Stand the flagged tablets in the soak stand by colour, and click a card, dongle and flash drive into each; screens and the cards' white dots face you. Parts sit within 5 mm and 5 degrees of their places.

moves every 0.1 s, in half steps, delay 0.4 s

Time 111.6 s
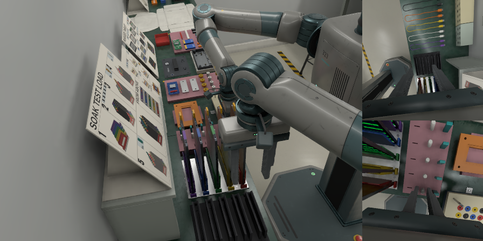C541 R521716475492600499485500599026e511624555 L524639353500600500401500485060e591596307

hold
hold
hold
hold
hold
R501480503
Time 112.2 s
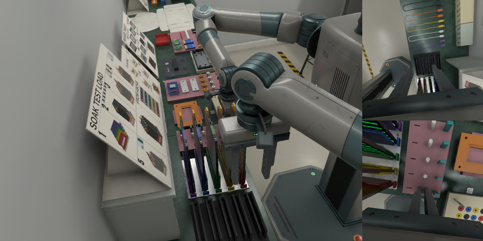C541 R521717475491600499485500599011e511624555 L524639353500600500401500485060e591596307

R501456503
R500412500
R503378499
R505350489e518400502
R508340477e518392490
R508336460e517390473
R511338448e515394457
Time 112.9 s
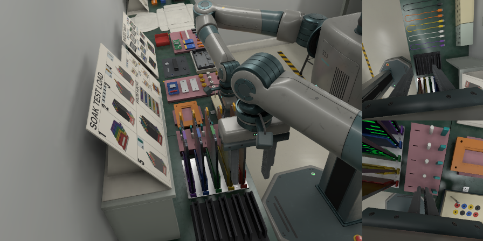C541 R521709475491600499485500599011e512621556 L524639353500600500401500485060e591596307

R512338439e516398449
R514340433e517402440
R514342426e519406432
R517350416e519412422
R519372399e515422401
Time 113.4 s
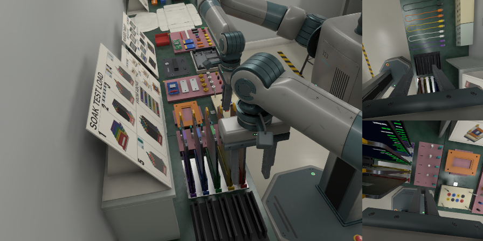C541 R522677469491600499485500599011e515600553 L524639353500600500401500485060e591596307

R521400381
R524446361
R525488348
R527524345497500501500
R525544348e498514345
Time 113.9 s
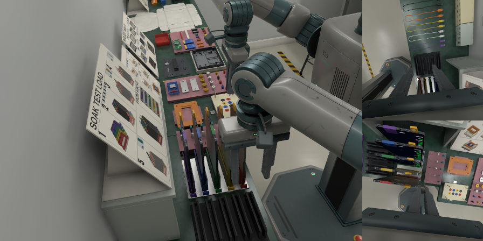C541 R525648452492600499485499599011e519581539 L524639353500600500401500485060e591596307

R522548375
R517540406
R510526447
hold
R502504494
